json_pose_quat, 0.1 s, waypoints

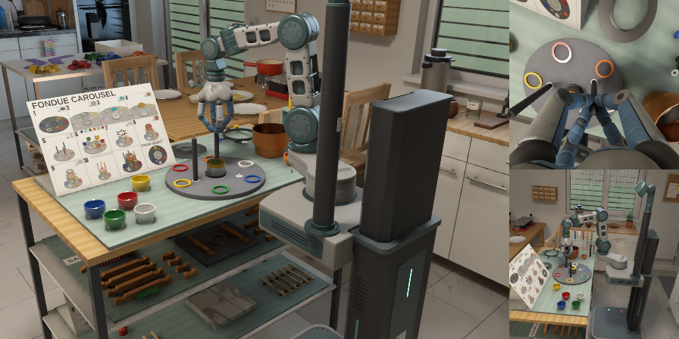R 516 61 164, 0 0 -100, -41 -91 0, 10, tips 0 -15 156, 14 0 157, 0 14 157, -15 0 157. Base. Camera -762 990 673, 70 -60 -39, -65 -76 1
{"arm": {"position": [0.516, 0.061, 0.164], "rotation": [0.001, -0.978, 0.211, 0.001], "gripper": 0.010, "thumb": [0.000, -0.015, 0.156], "index": [0.014, 0.000, 0.157], "middle": [0.000, 0.014, 0.157], "ring": [-0.015, 0.000, 0.157]}, "base": [0.000, 0.000, 0.000]}

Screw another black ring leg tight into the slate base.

{"arm": {"position": [0.515, 0.062, 0.165], "rotation": [0.001, -0.894, 0.449, 0.001], "gripper": 0.000, "thumb": [0.000, -0.016, 0.156], "index": [0.015, 0.000, 0.157], "middle": [0.000, 0.015, 0.157], "ring": [-0.016, 0.000, 0.157]}, "base": [0.000, 0.000, -0.001]}
